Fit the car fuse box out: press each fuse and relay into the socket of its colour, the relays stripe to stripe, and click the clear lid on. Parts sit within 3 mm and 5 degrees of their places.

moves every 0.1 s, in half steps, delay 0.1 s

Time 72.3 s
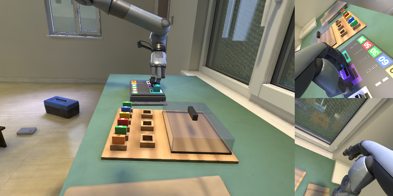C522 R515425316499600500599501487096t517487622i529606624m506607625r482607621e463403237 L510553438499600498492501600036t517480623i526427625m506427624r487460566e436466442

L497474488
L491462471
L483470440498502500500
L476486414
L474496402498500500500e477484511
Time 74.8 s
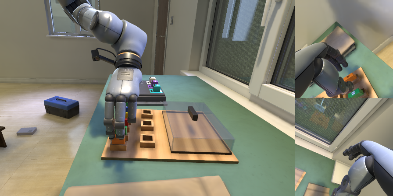C522 R515425316499600500599501487096t517487622i529606624m506607625r482607621e463403237 L486553336501600491497509600036t517480623i526427625m506427624r487460566e433485431

hold
L502502500500502500500t500498500i500503500m500502500
L504504500t500493500i499508500m500508500
L502510500500502500500t500498500i500502500m500502500
L500518500t501487497i500506498m500506498r500500499
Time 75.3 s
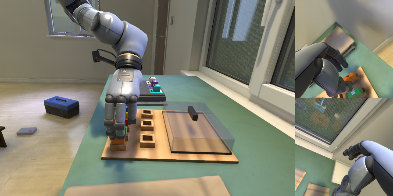C522 R515425316499600500599501487096t517487622i529606624m506607625r482607621e463403237 L486555336500600491498509600027t517476623i525432625m506432624r487460566e434485430

L500520500t499500500i500502500m500502500r500500501
L500518500t499499501i500503501m500503501
L500512500t499501501i500502501m500503501r500500501
Lt500497500i500503500
Lt501493499i500505499m500504499r500500499
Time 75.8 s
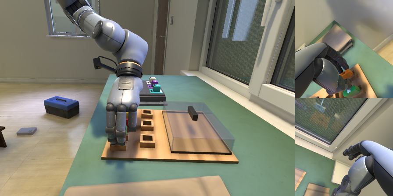C522 R515425316499600500599501487096t517487622i529606624m506607625r482607621e463403237 L486558336500600491498509600020t517472623i525436625m506436624r487460567e434486429

Lt503475491i499513495m500511495r500500497
Lt500498500i500502500m500503500r500500499
Lt499506502i500497501m500497502r500500501
Lt501487495i499507497m500506497r500499500
Lt505464482i498519492m500518491r500500497
